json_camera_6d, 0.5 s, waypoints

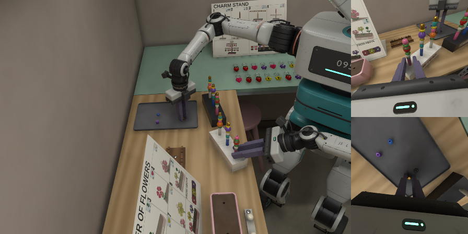R 35 0 1284, 9 75 66, 78 -46 42, 17. L 223 128 1040, -80 25 55, 29 -65 70, 24. Base. Camera 864, -9 -75 -66
{"right": {"position": [0.035, 0.000, 1.284], "rotation": [-0.615, -0.479, 0.626, 0.783, -0.460, 0.418], "gripper": 0.017}, "left": {"position": [0.223, 0.128, 1.040], "rotation": [-0.533, -0.718, -0.448, 0.285, -0.651, 0.704], "gripper": 0.024}, "base": [0.000, 0.000, 0.000]}

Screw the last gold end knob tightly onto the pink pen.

{"right": {"position": [0.034, 0.000, 1.284], "rotation": [-0.615, -0.479, 0.626, 0.783, -0.459, 0.419], "gripper": 0.011}, "left": {"position": [0.223, 0.128, 1.039], "rotation": [-0.535, -0.717, -0.447, 0.286, -0.651, 0.703], "gripper": 0.016}, "base": [0.000, 0.000, 0.000]}
